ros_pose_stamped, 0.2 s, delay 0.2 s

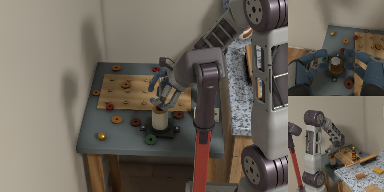R 612 328 130, -11 67 -73, 99 17 1, 37, tips 19 -27 132, 18 26 131, -18 27 131, -18 -27 131. Camera -563 249 1118, 77 7 -64, 8 -100 -2
pose: {position: {x: 0.6116, y: 0.3280, z: 0.1297}, orientation: {x: -0.598, y: -0.713, z: -0.238, w: 0.278}}
gripper: {position: 0.0375}
thumb: {thumb_x: 0.0185, thumb_y: -0.0272, thumb_z: 0.1316}
index: {index_x: 0.0184, index_y: 0.0262, index_z: 0.1306}
middle: {middle_x: -0.0184, middle_y: 0.0269, middle_z: 0.1305}
ring: {ring_x: -0.0184, ring_y: -0.0267, ring_z: 0.1305}

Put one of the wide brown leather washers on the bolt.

pose: {position: {x: 0.6116, y: 0.3280, z: 0.1350}, orientation: {x: -0.598, y: -0.713, z: -0.238, w: 0.278}}
gripper: {position: 0.0386}
thumb: {thumb_x: 0.0185, thumb_y: -0.0272, thumb_z: 0.1306}
index: {index_x: 0.0184, index_y: 0.0279, index_z: 0.1305}
middle: {middle_x: -0.0184, middle_y: 0.0274, middle_z: 0.1305}
ring: {ring_x: -0.0184, ring_y: -0.0282, ring_z: 0.1304}
